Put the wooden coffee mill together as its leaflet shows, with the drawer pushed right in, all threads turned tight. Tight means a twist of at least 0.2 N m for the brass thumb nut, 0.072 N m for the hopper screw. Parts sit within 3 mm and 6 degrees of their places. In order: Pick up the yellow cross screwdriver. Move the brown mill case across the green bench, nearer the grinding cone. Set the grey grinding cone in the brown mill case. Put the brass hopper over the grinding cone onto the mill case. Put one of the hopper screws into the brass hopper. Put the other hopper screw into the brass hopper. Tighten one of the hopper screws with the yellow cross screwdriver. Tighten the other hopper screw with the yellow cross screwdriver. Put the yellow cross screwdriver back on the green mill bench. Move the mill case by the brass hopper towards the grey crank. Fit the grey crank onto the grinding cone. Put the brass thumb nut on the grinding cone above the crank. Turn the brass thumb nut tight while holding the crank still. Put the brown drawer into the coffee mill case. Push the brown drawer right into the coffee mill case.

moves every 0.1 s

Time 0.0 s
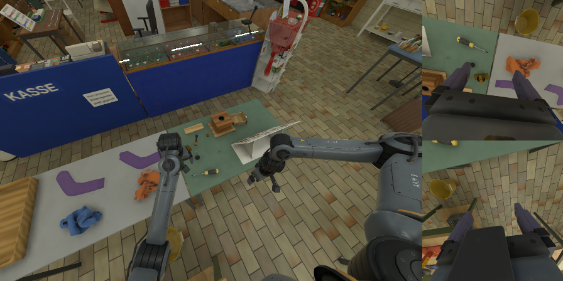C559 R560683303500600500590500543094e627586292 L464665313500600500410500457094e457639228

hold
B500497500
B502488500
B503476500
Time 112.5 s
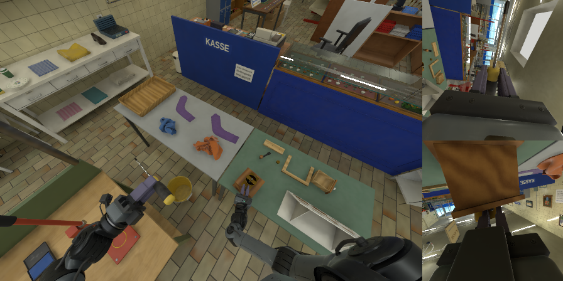C559 R556734307534526591406500535017e566655221 L457612280563491577494400494027e378593164

hold
hold
hold
R499496496 L507511506498500502500
R497491492 L514524512497499505500
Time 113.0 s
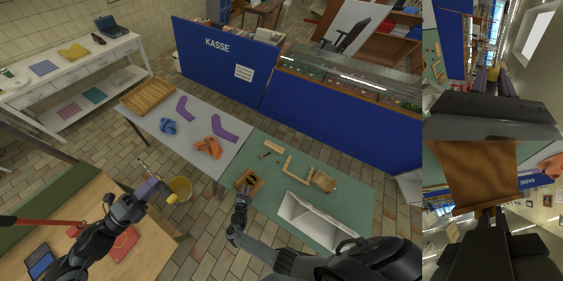C559 R556733306534526590406500535017e567655220 L459616282563494577497400495027e378595165

R497488490e506497482 L521535517495498508500
R495485490501499500535e509496480 L526544521493498510500
R489476490502493502500e527495478 L528547524493498511500
R484468492502487506500 L529548524493498511500
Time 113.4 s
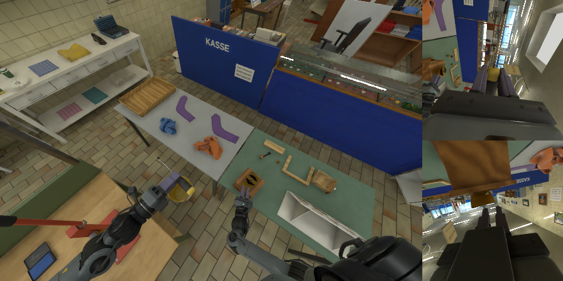C559 R552724301526526593404497528017e574653211 L471635292561511579512401505027e381607178

R476464494503479510500 L529548523493498510500
R467462498505472514500 L528549523493497511500
R464462497507470516500 L528548523493497511500e523523537
R463462496508470516500 L528547523493498511500
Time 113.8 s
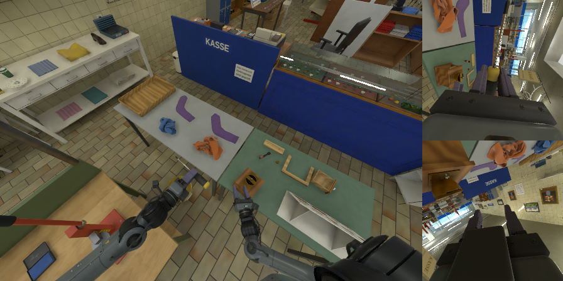C559 R540709300489521597403479494052e600647209 L482654301555527579525404515027e390619194

R462464494508470517500 L525544522493498510500
R464464493508470517500 L524541519494498509500
R467466493508472516500 L519534515495498508500
R470468493508474515500 L515526512496499506500
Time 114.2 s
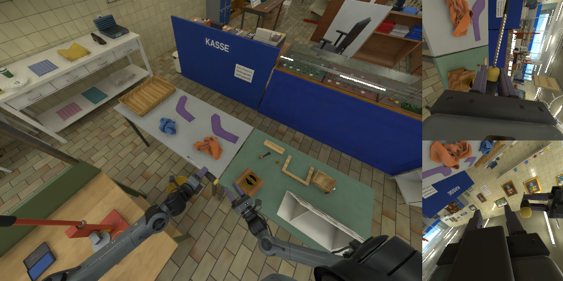C559 R523692296442500582426458447052e616641221 L493674311548542577538411525027e402627207

R475472494506477513500 L510518509497499504500
R481477496505482510500 L506512506498499503500
R487485497504487507500 L503506502
R492491498502491505500
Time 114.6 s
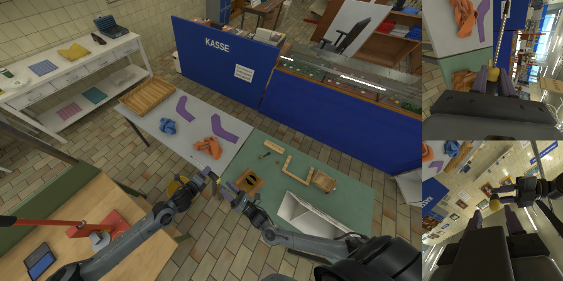C559 R516683294425486565447453429052e621639231 L496679313546546576541413527027e407629211

R497495499
R499498500
hold
hold
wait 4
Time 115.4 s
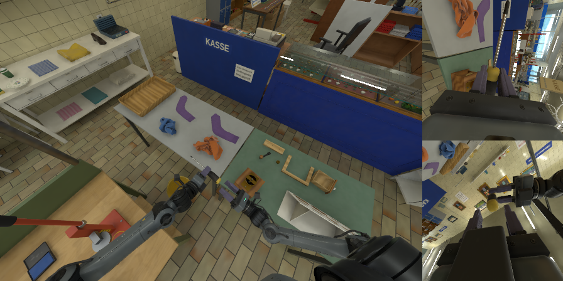C559 R515682294424485563449453428052e621638232 L496678313546546576541413527027e407629211

R491498508501500500500
R482496515
R479495518
R481496517500500500500
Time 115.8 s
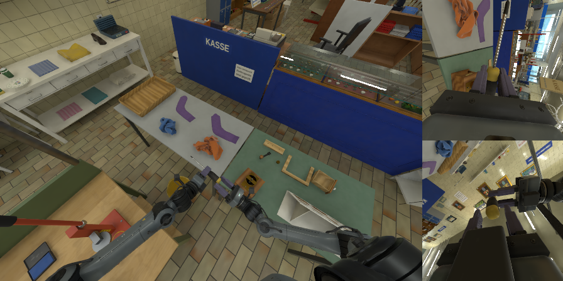C559 R508680300424484563449454427052e617641235 L496678313546546576541413527027e407629211

R481496516
R482496515
R486496512
R491498509
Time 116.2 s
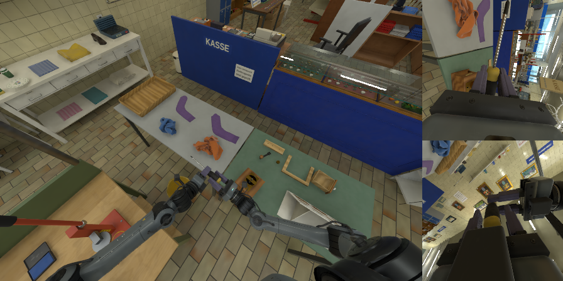C559 R501679306424484563449454427052e612644239 L496678313546546576541413527027e407629211

R495499504
hold
hold
R500500500500500500460
R500500500500500500460
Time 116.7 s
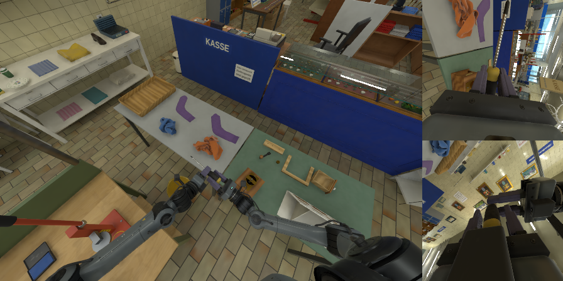C559 R500679307424484563449454427052e611644239 L496678313546546576541413527027e407629211

R500500500500500500460
R500500500500500500460
R500500500500500500468
hold
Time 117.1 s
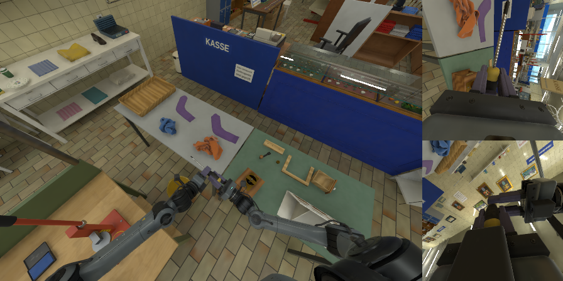C559 R500679307424484563449454427030e611644239 L496679313545547576542414528027e407629212

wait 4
L500500501501500499525
hold
hold
hold
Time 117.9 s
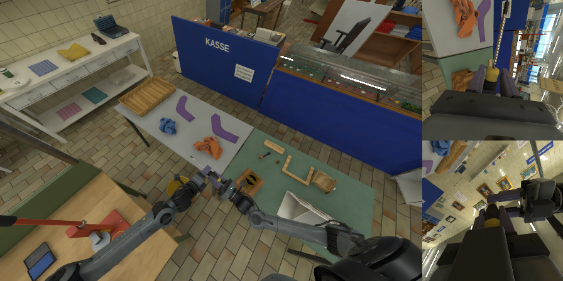C559 R500679307424484563449454427030e611644239 L495678313546546576541413528042e407629212

hold
L501500499500500500500
hold
L500500500
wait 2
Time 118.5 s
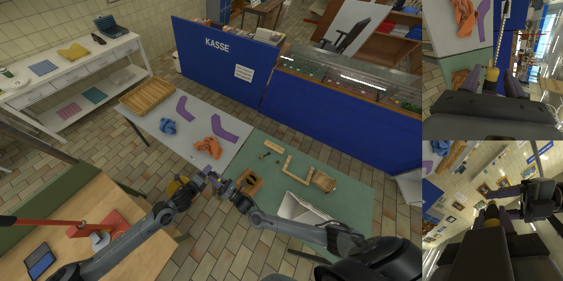C559 R500679307424484563449454427030e611644239 L496678313546546576541413528052e407629211

L494494491
R501500500500499499500 L489489482
R504502499501496494500 L486488479
R510503499503492488500 L488487480
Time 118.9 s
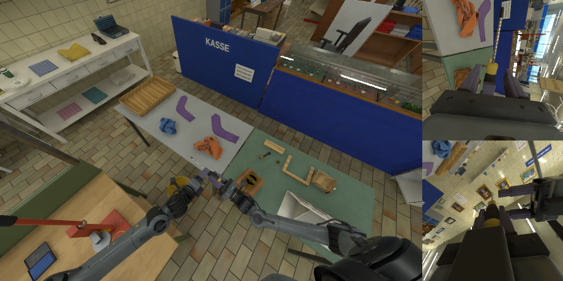C559 R501679306422487561449456426030e614643241 L492675307545546576541413528052e401627206

R517504500505487481500 L491490485
R520507499505483476500 L494494491
R523508498505482474500 L498496496
R523508498505482474500 L499499499
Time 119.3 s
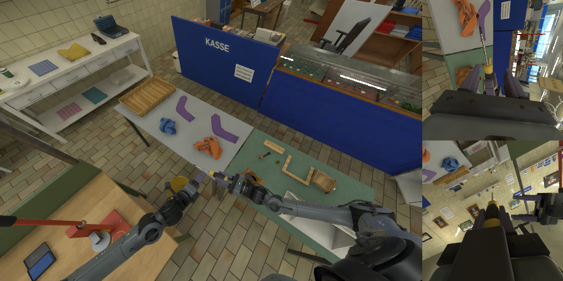C559 R509682306410512541457479412030e629626256 L489671302546546576541413528052e398625202

R524508497505482474500 L499501500499501501500
R525508498505482474500
R526509498505481473500 L500499500500500500500
R527509498505481473500 L500500500
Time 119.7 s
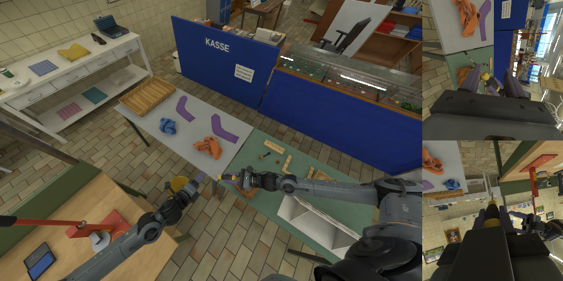C559 R519685305412542521476498403030e636607269 L489671302546547575542414528052e397625202

R528508499505482474500
R528508499505482474500
R529508500505482473500
R529507500505482473500
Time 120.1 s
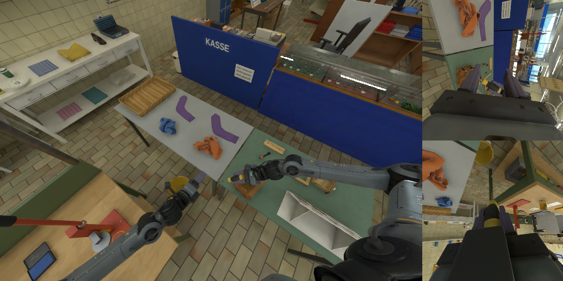C559 R532689305433574504506510401030e637597276 L489671302546547576542414528052e397625202

R530506500505482473500
R530506501505482473500
R528505502505483475500
R525504502504484477500
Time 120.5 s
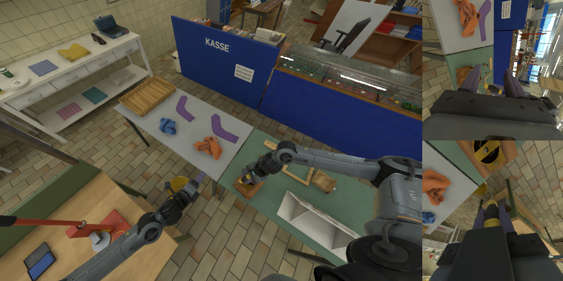C559 R547692305472596498540509409030e632599282 L489671302546547576542414528052e397625202

R521503501503487480500
R516502501503490484500
R511502501502493489500
R506502500501495493500
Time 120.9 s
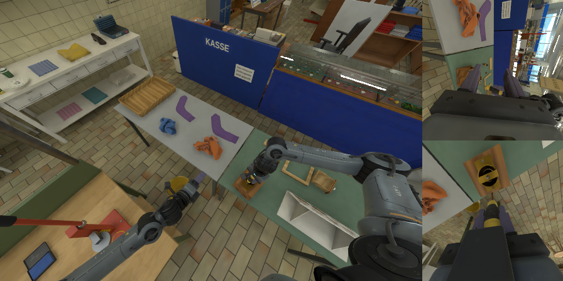C559 R556693306497600500556502417030e625603286 L489671302546547576542414528052e397625202

R502501500
hold
R499500500500500500500
hold
hold
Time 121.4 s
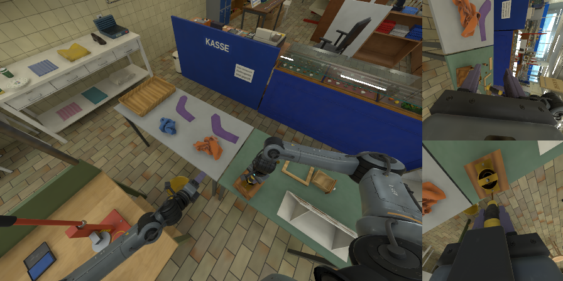C559 R556693306500600500558501418030e624604287 L489671302546547576542414528052e397625202

hold
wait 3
R500505500e499497503
R501511500e497498504 Le499498502
R501512500500500499500e497500503
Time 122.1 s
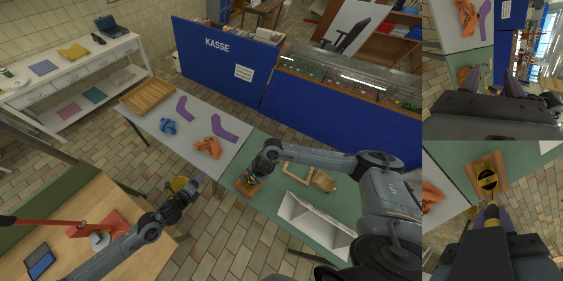C559 R556696306500600500558500418030e623604288 L489671302546547576542414528052e397624202

R501512500e497501502
R501509500
R500505500
R499503500
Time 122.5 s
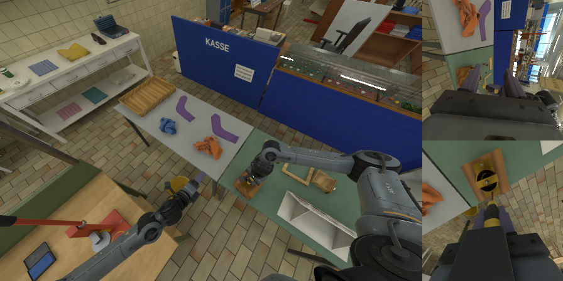C559 R556700306500600500558500418030e622604288 L489671302546547576542414528052e397624202

R500503500500504500500
R500503500500525500500
R500504500500547500500
R500504499501555500500
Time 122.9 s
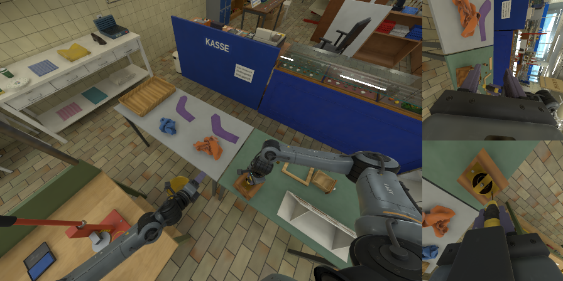C559 R556700306500600499524499403030e622605288 L489671302546547576542414528052e397624202

R501504499501557500500
R500504499501558500500
R500504499501558499500
R500504498501558499500
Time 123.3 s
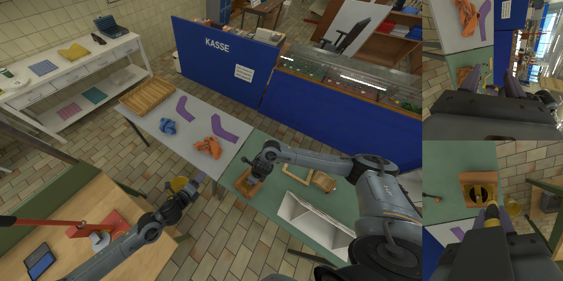C559 R556700306500600500432500427030e623607286 L489671302546547576542414528052e397624202

R501503499500558500500
R501503499500558500500
R500503499500558499500
R500503499500558499500e498500502
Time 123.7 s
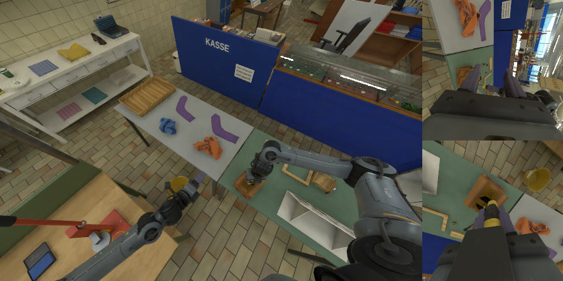C559 R556700306500600500400500506030e623609285 L489671302546547576542414528052e397624202

R500503499500558500500
R500503499500558500500
R499503499500557500500e499502499
R500503499500557500500e499497503
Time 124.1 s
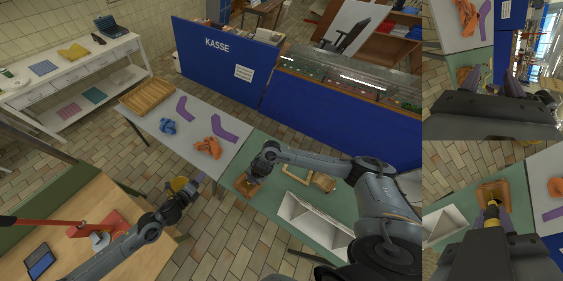C559 R556700306500600500433500574030e623609285 L489671302546547576542414528052e397624202

R500503499500558500500
R500503499500558500500
R499503499500558500500e500503498
R500503500500558500500e500498501
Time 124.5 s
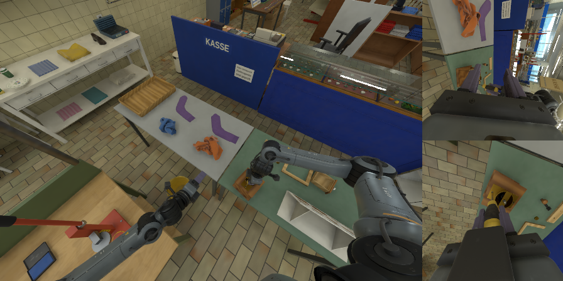C559 R556700306500600500525500597030e622609285 L489671302546547576542414528052e397624202

R500503500500558500500
R500503500500558500500
R500503499501558500500e501502498
R500503499501558500500e501497502
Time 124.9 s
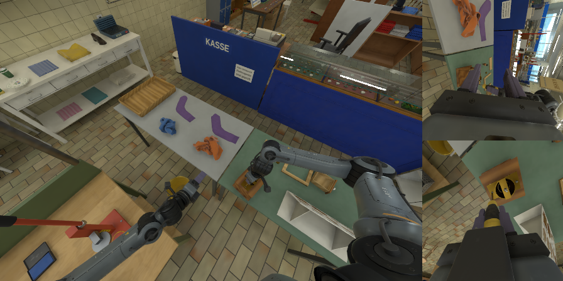C559 R556700306500600500591500542030e622610285 L489671302546547576542414528052e397624202

R500503500500554500500
R500503500500533500500
R500503499501511500500
hold
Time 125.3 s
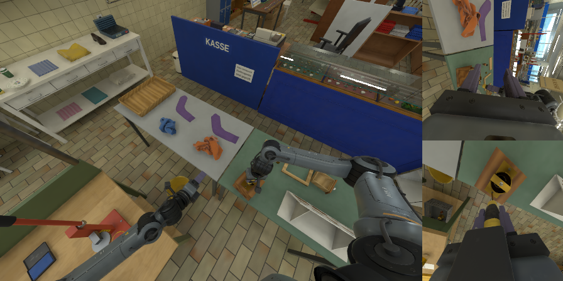C559 R556700306500600500600500503030e622609285 L489671302546547576542414528052e397624202

hold
R500499499
R500496499500497500500
R500496500500477500500
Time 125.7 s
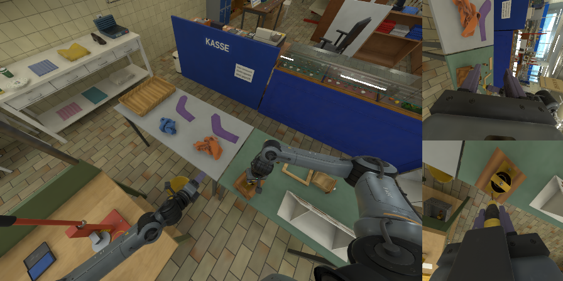C559 R556699306500600500600500509030e623609285 L489671302546547576542414528052e397624202

R499498501500455500500
R499499500500446500500
R500500500500445500500
R500500500500445500500
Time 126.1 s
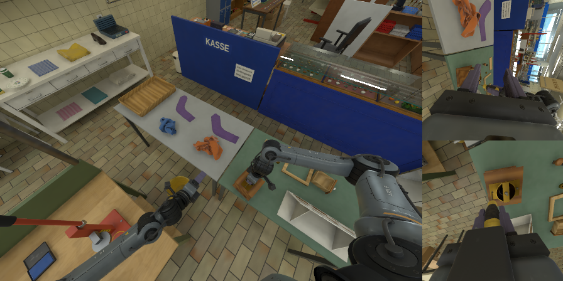C559 R556699306500600500561500579030e623607286 L489671302546547576542414528052e397624202

R500500500500445500500e500493504
R500499500500444500500
R500500500500444500500
R500500499500444500500
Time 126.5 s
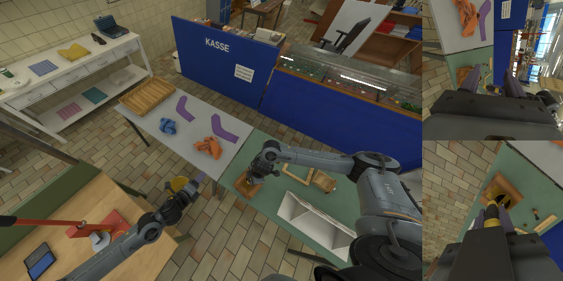C559 R556699306500600500480500598030e623605288 L489671302546547576542414528052e397624202

R500500499500445500500
R500500500500445500500
R500500500500444500500
R501499500500444500500
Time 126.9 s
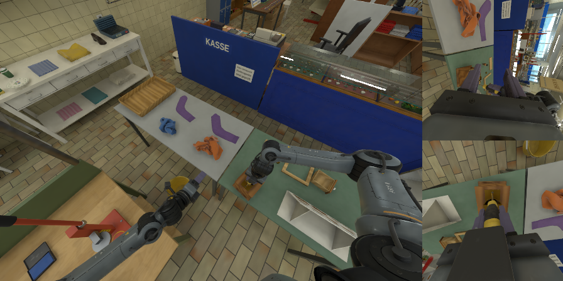C559 R556699306500600500413500549030e622604289 L489671302546547576542414528052e397624202

R501499500500445500500
R501500499500445500500
R500500500500444500500
R500500500500444500500e499494504
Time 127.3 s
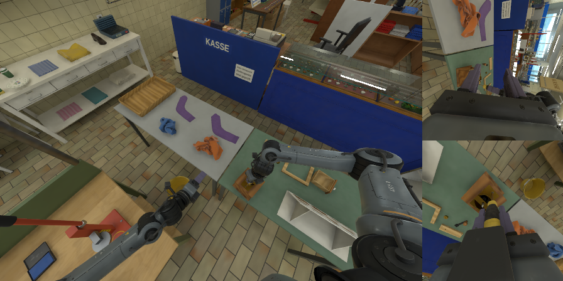C559 R556699306500600500406500466030e622603289 L489671302546547576542414528052e397624202

R500500500500445500500
R500499501500445500500
R500500500500444500500
R500500500500444500500
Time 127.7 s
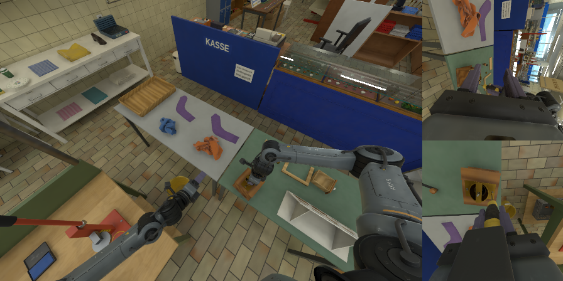C559 R556699306500600500454500411030e622601291 L489672302546547576542414528052e397624202

R501500500500449500500
R500503501500468500500
R500506500499493500500
R500505500500523500500
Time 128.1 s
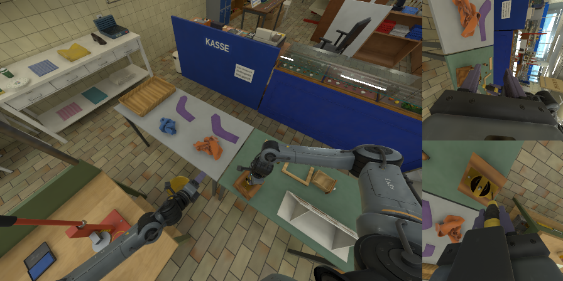C559 R556700306500600500500500400030e622600291 L489672302546547576542414528052e397624202

R500503499500546500500
R500503499500555500500
R500503499500557500500
R500503499500558500500
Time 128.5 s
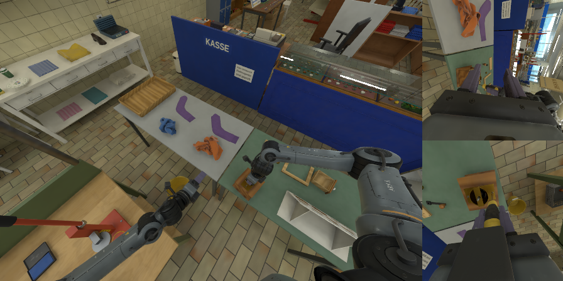C559 R556700306500600500431500428030e622602290 L489672302546547576542414528052e397624202

R500503499500558500500e500502499
R500503499500558500500
R500503499500558500500
R500503499500557500500
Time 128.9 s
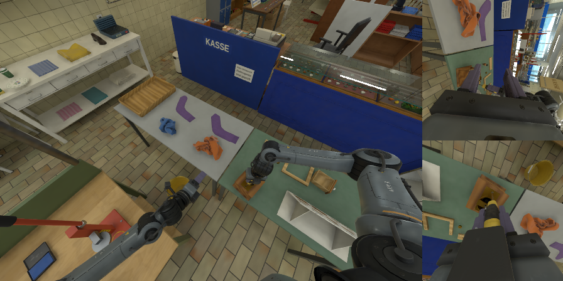C559 R556700306500600500402500518030e622603289 L489671302546547576542414528052e397624202

R500503499500557500500
R500503499500558500500
R500503499500558500500
R500503500500557500500
